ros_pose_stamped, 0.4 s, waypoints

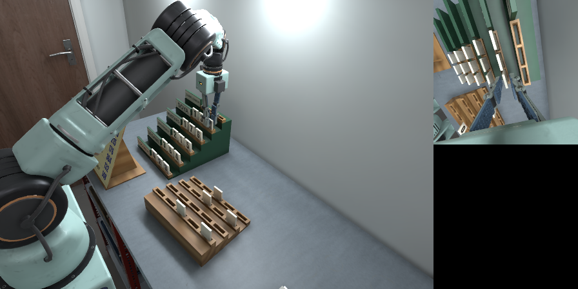R 597 280 1026, -1 1 -100, 100 1 -1, 22. Base. Camera 84 -370 1511, 52 62 -58, 78 -62 5
pose: {position: {x: 0.5974, y: 0.2803, z: 1.0257}, orientation: {x: -0.705, y: -0.710, z: 0.000, w: 0.005}}
gripper: {position: 0.0220}
base: {forward: 0.0000, left: 0.0000, turn_left: 0.000}

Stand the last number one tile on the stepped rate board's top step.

pose: {position: {x: 0.5863, y: 0.2587, z: 1.0747}, orientation: {x: -0.751, y: -0.661, z: -0.010, w: -0.008}}
base: {forward: -0.0002, left: 0.0001, turn_left: 0.000}
